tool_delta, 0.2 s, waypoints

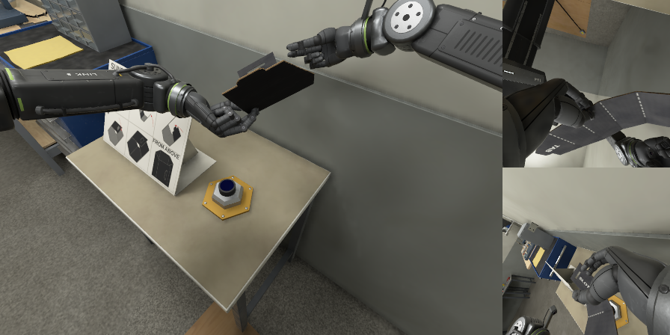R 85 214 505, -98 22 -1, 10 49 87, 37, tips 13 15 104, 20 64 106, 5 63 105, -9 34 55, -18 33 50. L 1 272 376, 96 -25 15, -27 -57 77, 0, tips 13 -35 104, 21 -43 106, 5 -43 105, -9 -36 47, -18 -35 43. Base. Head 3 49. Camera 646, 0 75 66, 100 0 0

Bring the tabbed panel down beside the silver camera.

R490471504514494476499t500501500r500500500l500500500 L513489492492502488500t507466478i494518491m499517489r501501500l500500500 B500500500
